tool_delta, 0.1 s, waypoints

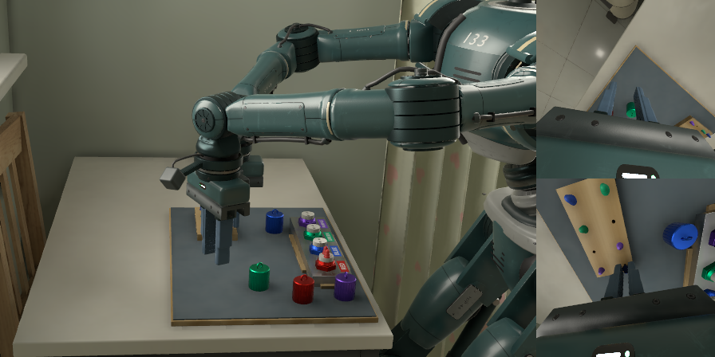R -42 575 1385, 0 100 0, 99 0 12, 10. L -53 506 1097, 0 100 0, -52 0 85, 31. Base. Camera 622, 2 33 94, 100 -5 0

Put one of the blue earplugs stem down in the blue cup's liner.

R489518468499500500498 L500500500500500499500 B500500500
